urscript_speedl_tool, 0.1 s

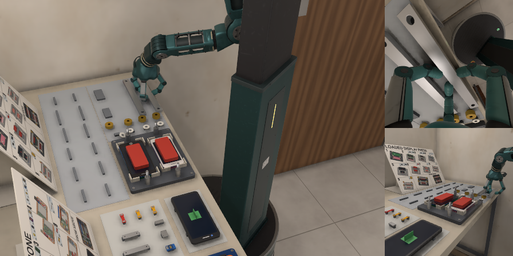R -134 1033 1444, 0 100 0, 79 0 -62, 27, tips 0 -21 135, 21 12 136, -17 10 135. Base. Camera 1030, 2 63 77, 100 -3 0

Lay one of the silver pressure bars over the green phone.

speedl(in_tool([-0.001, 0.001, -0.072, 0.00, 0.00, 0.00]), a=5)
rq_move(234)
set_thumb([0.000, 0.000, 0.000])
set_index([0.000, 0.000, 0.000])
set_middle([0.000, 0.000, 0.000])
set_base([0.000, 0.000, 0.00])
